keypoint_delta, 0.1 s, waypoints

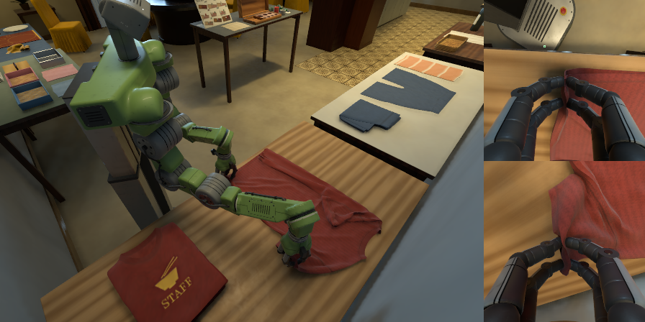R 161 814 326, 2 100 -7, 96 0 28, 0, tips 19 -8 144, 18 8 144, -18 8 144, -18 -7 144. L -89 857 730, 0 100 0, 72 1 70, 0, tips 18 8 144, 18 -7 144, -18 -7 144, -18 8 144. Base. Camera 1694, -1 71 70, 100 2 0

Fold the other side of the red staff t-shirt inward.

R518464524508499490506499495t500527483i500463474m500462473r500537474 L507488506500500502500500502t500474483i500536473m500539472r500462472 B500500500
